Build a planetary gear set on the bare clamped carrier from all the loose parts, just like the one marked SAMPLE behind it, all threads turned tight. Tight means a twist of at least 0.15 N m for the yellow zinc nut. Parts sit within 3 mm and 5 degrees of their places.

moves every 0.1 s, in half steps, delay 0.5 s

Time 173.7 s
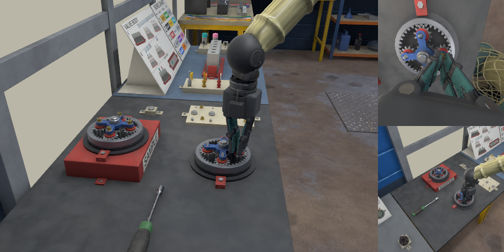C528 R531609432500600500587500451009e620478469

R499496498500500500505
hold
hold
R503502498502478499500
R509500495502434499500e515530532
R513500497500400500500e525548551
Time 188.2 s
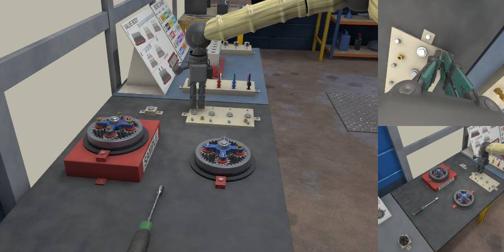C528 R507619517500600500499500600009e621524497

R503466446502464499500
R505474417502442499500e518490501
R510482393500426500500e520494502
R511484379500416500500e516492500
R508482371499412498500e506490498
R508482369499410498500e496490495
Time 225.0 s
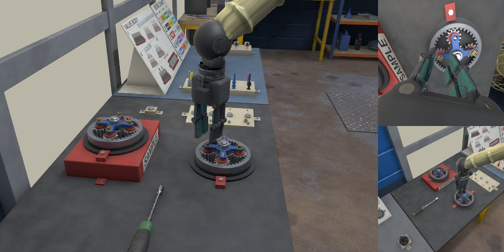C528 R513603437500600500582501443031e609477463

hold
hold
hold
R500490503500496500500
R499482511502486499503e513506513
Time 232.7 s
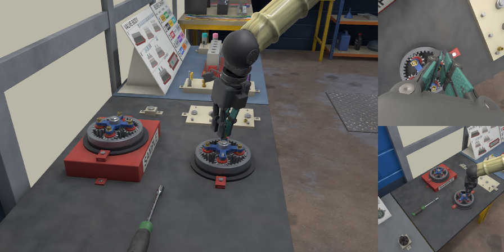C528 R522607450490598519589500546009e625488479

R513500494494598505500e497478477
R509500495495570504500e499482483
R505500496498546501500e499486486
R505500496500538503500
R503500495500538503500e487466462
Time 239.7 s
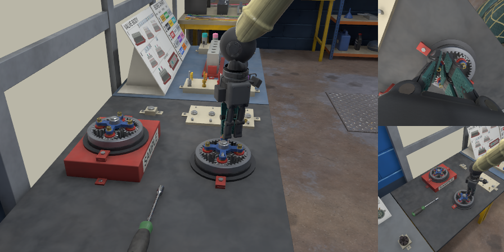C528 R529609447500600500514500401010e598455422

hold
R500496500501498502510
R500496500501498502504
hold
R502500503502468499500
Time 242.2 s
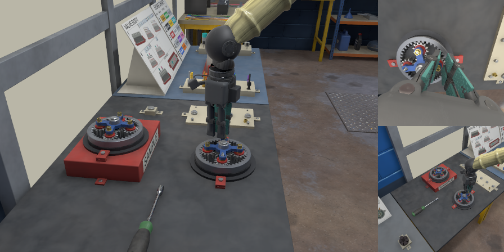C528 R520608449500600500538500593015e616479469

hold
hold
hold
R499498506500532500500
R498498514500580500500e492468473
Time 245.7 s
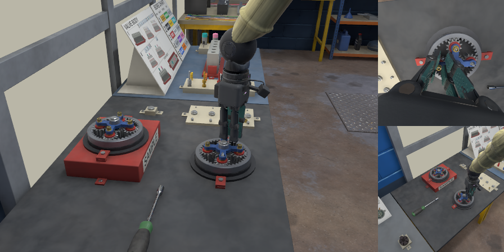C528 R528608444500600500450500413015e587454401

R492500516502380499500
R488500514500380500500
R484500512500382500500e544532600
R483500508501382502500e543540599
R482502504501380502500e538544593
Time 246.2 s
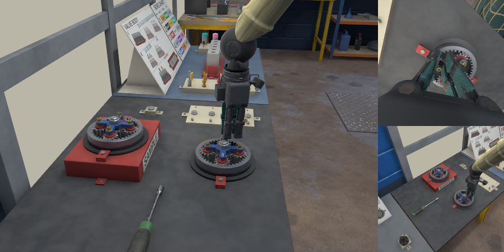C528 R529608448500600500525500403015e595454417

R480500501500380500500e531550588
R480500498500382500500e529554584
R484500492500382500500e525556577
R486500488500380500500e522556569
R488500484501380502500e518556562
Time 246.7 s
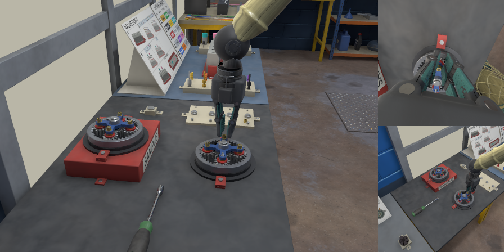C528 R525608451500600500598500480014e607462444

R491500482501382502500e516554556
R495500481500382500500e515552552
R499500480500380500500e514550547
R502502483500402500500e511540537
R501500492501450502500e506520518
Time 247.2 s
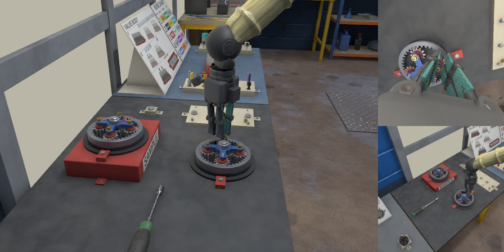C528 R520608450500600500561500579015e615476465

R499500496500486500485
hold
hold
hold
hold
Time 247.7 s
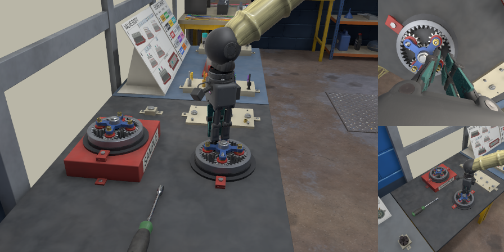C528 R520609446500600500468500595014e619489478

hold
hold
hold
R498498504501522502500
R499498511500568500500e493472475
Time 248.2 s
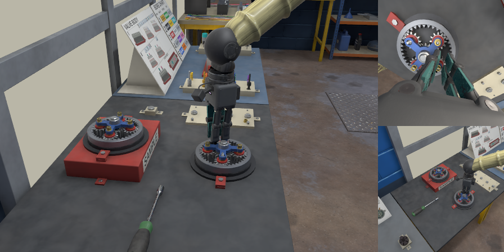C528 R520609445500600500466501594013e619490479

R499498518500606500500e489460463
R502498519502620499500e486450453
R506498518502620499500e482444442
R511498517502620499500e480440436
R514498514500620497500e478440431
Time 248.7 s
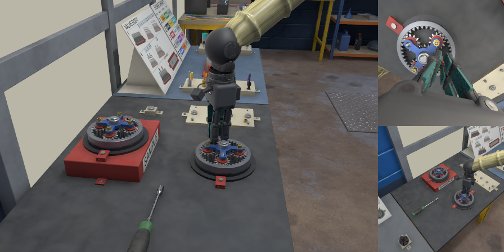C528 R519609446500600499478501598009e619489478

R516498510500618497500e473440424
R518498506500618497500e471442418
R518496501500620497500e468444411
R519496498500620497500e464448406
R518496494500620497500e460454401
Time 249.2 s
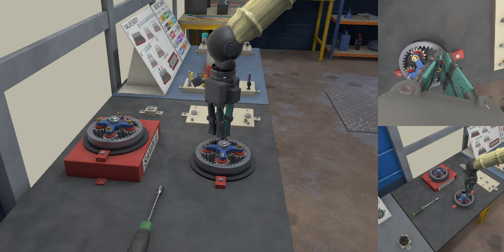C528 R521609450499600499577501564009e616477466

R516496488500620497500e457460401
R513496484500620497500e455466398
R509496483499618498500e453472399
R505496481499618498500e453480399
R502494480500618500500e455488401
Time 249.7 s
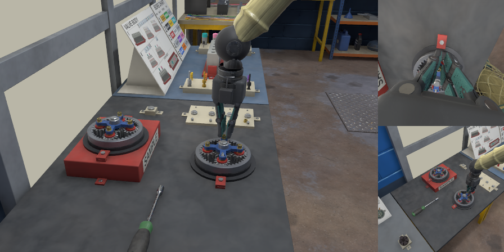C528 R526609451499600499591500459009e608462445

R498494481500614500500e456494405
R495494484500596500500e456500412
R495494491500554500500e474502444
hold
hold
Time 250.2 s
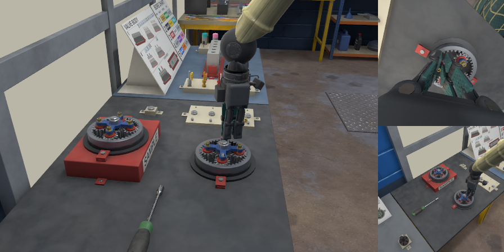C528 R529609447500600500504500400009e596454419

R500494500501498502510
R500494500501500502505
R500496500500498500500
R504502505500464500500
R506504513500416500500e536498571
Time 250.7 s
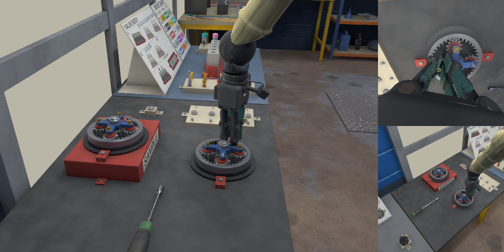C528 R528609444500600500450500414009e587454402

R506502518500388500500e549500597
R501500520500380500500e551506603
R494500518500380500500e548514600
R490500516500382500500e547522598
R488500514501382502500e544528598
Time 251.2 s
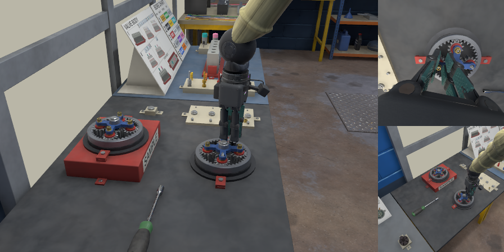C528 R528609445500600500467500406015e588454404

R486500511501380502500e543534596
R482500506502380499500e539540594
R480500503502382499500e534546591
R480500501500382500500e531550588
R482500494500380500500e529554582
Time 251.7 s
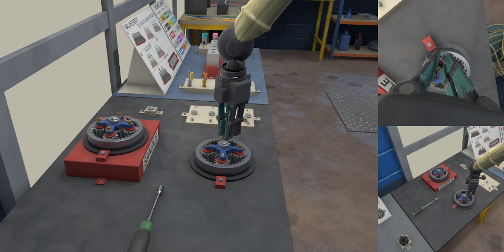C528 R527609450500600500569500428015e601457430

R484500490501380502500e526556574
R484500487501382502500e522554567
R488500484500382500500e517554560
R492500483500380500500e515554554
R497502480500380500500e515552552
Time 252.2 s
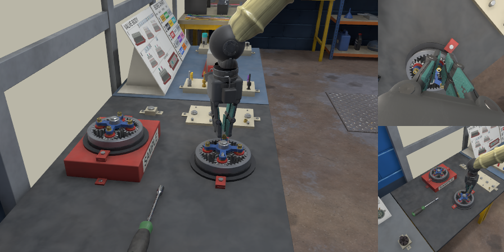C528 R522609451500600500595500531015e611468455

R501500479500382500500e515550544
R502500486500416500500e511534530
R501500494500464500485e506514513
R500500497
hold
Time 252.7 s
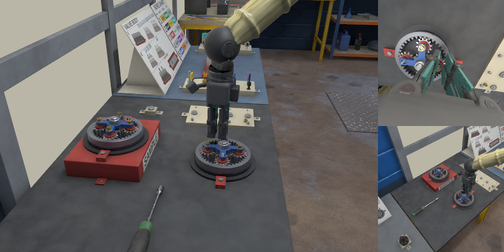C528 R519609448500600500514500599015e617482472

hold
R500498500501502502500
R498500507500536500500
R498500514500584500500e490468472
R499500518500612500500e489456460
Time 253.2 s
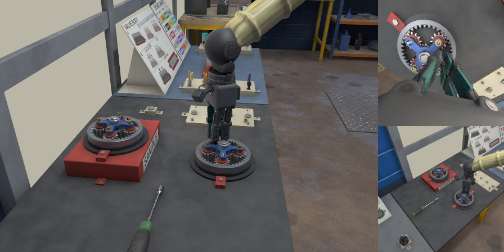C528 R520609445500600500466500594010e619490478

R505500519502620499500e486448450
R508498517502620499500e482442442
R512498516502620499500e479440435
R514498512502620499500e476440427
R517498509500620497500e474442421
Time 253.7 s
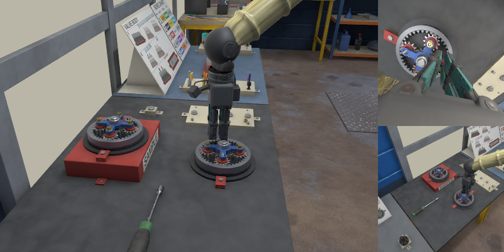C528 R519609447500600499505501600009e618487476

R518498504500620497500e469444415
R520498499500620497500e465446410
R519498495500618497500e461450406
R517496492500618497500e459456403
R514496486500620497500e456462400
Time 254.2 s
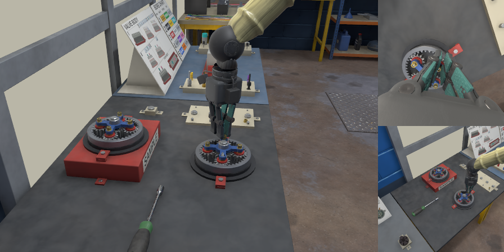C528 R522609451499600499592501539009e614473462

R512496483499620498500
R509496483499618498500
R505496481499618498500e452484400
R499496480500616500500e454490404
R495496481500612500500e453496405
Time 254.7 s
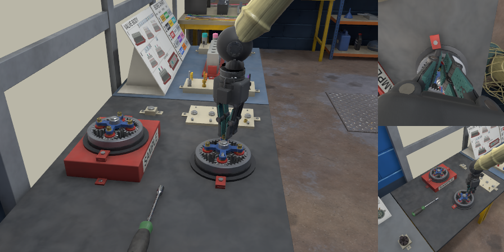C528 R527609450500600500576500435009e605459438

R494494487500586500500e461500421
R497494492500540500500e482500458
hold
hold
hold
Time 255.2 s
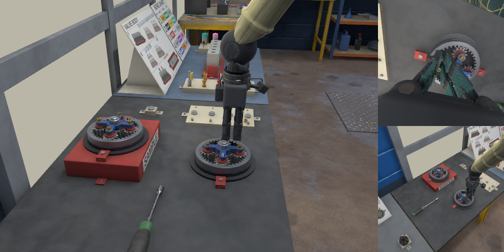C528 R529609445500600500476500403009e592454412

R500496500501500502510
R499496498501500502505
hold
hold
R504500505500472500500
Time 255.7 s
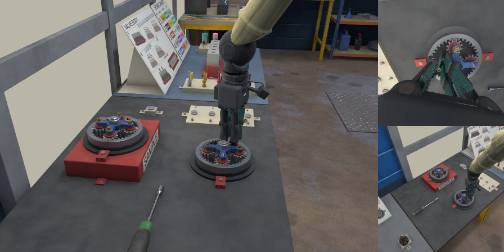C528 R528609444501600500450500413009e587454402

R506500511500426500500
R506500518500392500500e548500592
R501502520500382500500e552506604
R495500519500380500500e548514602
R491500517502380499500e547520598
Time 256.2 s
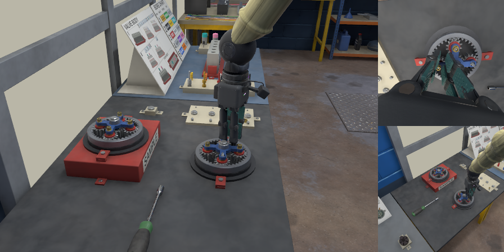C528 R528609444500600500452500412015e587454401

R488500514501382502500e544526598
R486500511500382500500e543532596
R483500508500380500500e540540596
R481502505501380502500e536546594
R480500501501382502500e531550588
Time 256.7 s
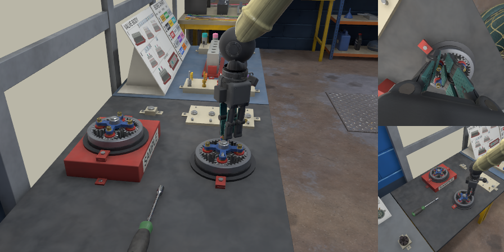C528 R528609449500600500548500412014e598455423

R482500496500382500500e528552580
R483500491502382499500e524556575
R484500487501380502500e522556569
R488500484501380502500e520556564
R492500483500382500500e516554556
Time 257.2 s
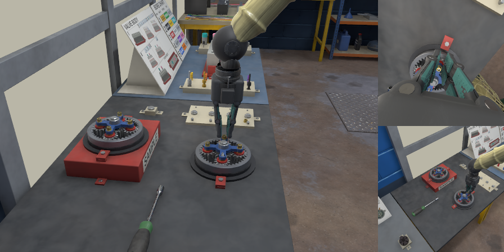C528 R524609451500600500600500505015e609464449

R495500481500382500500e514552550
R498500478500380500500e516550546
R502500483501406502500e512538534
R502500493500454500500
R502500496500488500485
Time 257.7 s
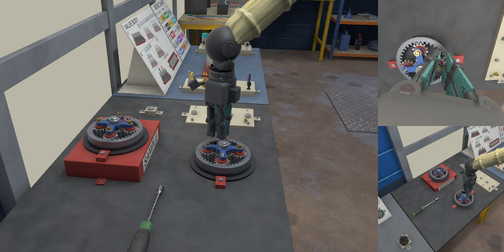C528 R520609449500600500540500592015e616479469

R500500497
hold
hold
R499498506500528500500
R497498512500576500500e492472473
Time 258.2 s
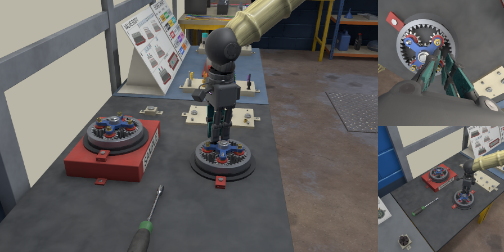C528 R520609445500600500465500594015e619489479

R499498518500608500500e487458462
R502498519500618500500e484450451
R506498518502620499500e481444444
R511498517500622497500e480442436
R514498512500620497500e477440429
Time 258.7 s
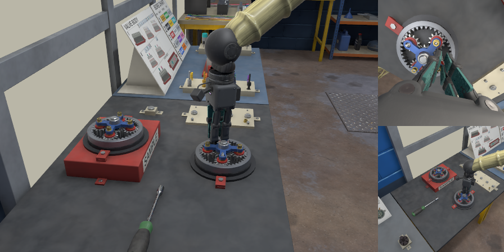C528 R519609446500600500480500598009e619489478

R517498509500620497500e475440423
R519498505500620497500e470442417
R518496501500620497500e466446412
R519496495500618497500e461450406
R517496492500618497500e459454403
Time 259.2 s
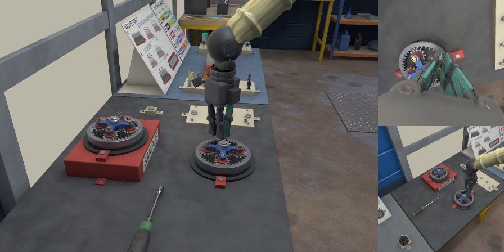C528 R521609450499600499578501562009e615476466

R516496488500620497500e457462401
R513496484500620497500e456468400
R509496483499618498500e456474400
R505496481499618498500e455482401
R501496479500618500500e453488402
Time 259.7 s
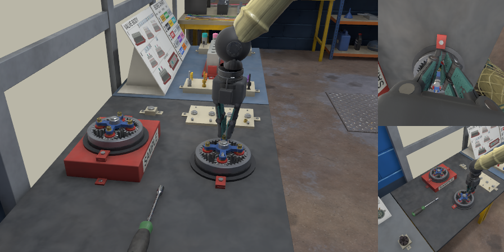C528 R526609451499600499590501457009e608462444

R498494481500612500500e454494406
R495494484500592500500e459500415
R495494491500550500500e477502449
Re494500482
hold
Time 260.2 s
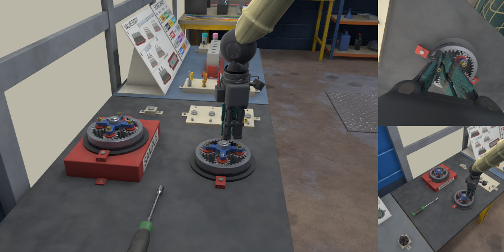C528 R529609446500600500501500400009e595455418

R500494500
R500494500501500502510
R500494500501500502504
hold
hold
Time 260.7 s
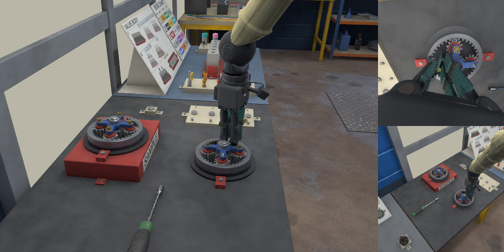C528 R528610444501600500449500414009e587454402

R498502501500482500500
R492502509500438500500
R486502514500400500500e531506585
R480502511500386500500e536510594
R481502505500404500500e528510574
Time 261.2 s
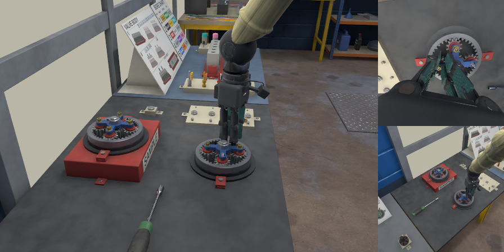C528 R528609444500600500450500414014e587454401

R489498499500448500500e514506540
R498498497500484500486e504502512
hold
hold
hold
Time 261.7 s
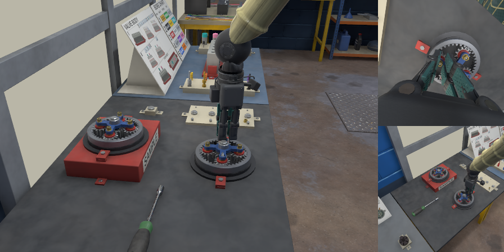C528 R525609446500600500519500402014e593455416

R499498498500514500500
R499498498500546500500
R500498500500572500500e460496424
R500498500502582499500e439500385
R500498500502584499500e424512359
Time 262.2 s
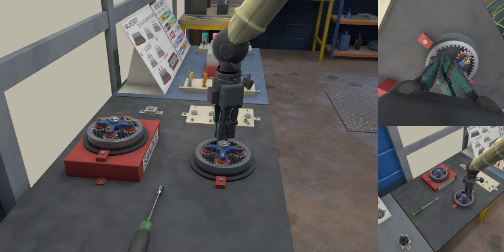C528 R524609446500600500533500405003e594456421

R500496500502586499500e426520365
R500496500503572500500
R500496500504538499500
R501496502502512499500
hold
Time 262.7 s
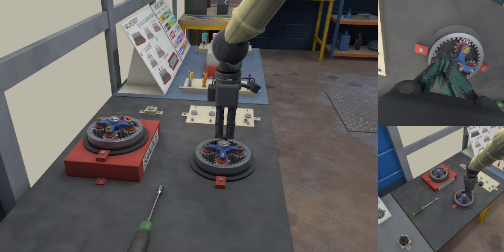C528 R524609446500600499480499402001e587456407

hold
R500494500500498500510
R500488500500498500508
R501480502
R503476500500500500518
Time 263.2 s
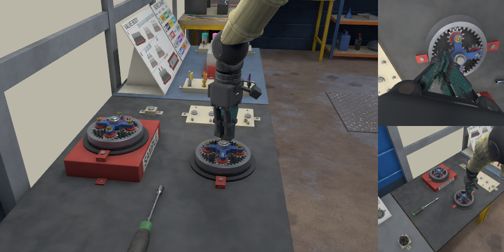C528 R524610446500600500442500419001e576459388

R502478499
R499484498
hold
hold
hold
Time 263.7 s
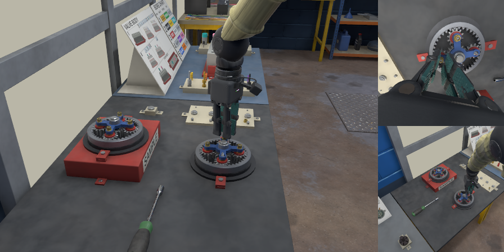C528 R524607446500600499443500418014e577458387

hold
R501498502500486500483
R501498502500468500500
R502498503501442502500
R502496506503420500500e540484563
R503494508502406499500
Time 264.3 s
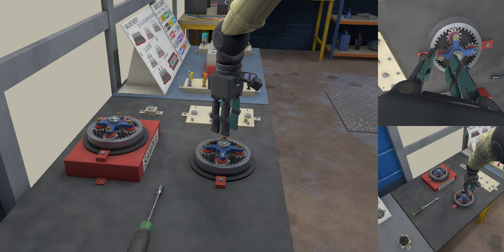C528 R524604446500600500442500418032e578457385

R502494509500402500500
R502496509500402500500
R502496506500404500500e546496578
R502494506500404500500
R503496508500404500500
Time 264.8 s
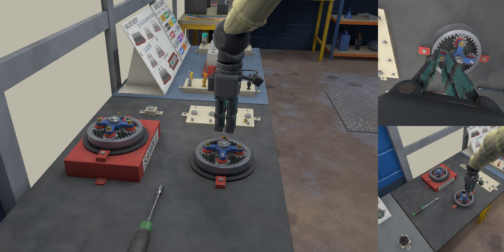C528 R524603447500600500479500402015e584454394

R503498508500412500500e541506575
R501502504500426500500e535510567
R500516503500452500500
R500530500500476500500
R500532500
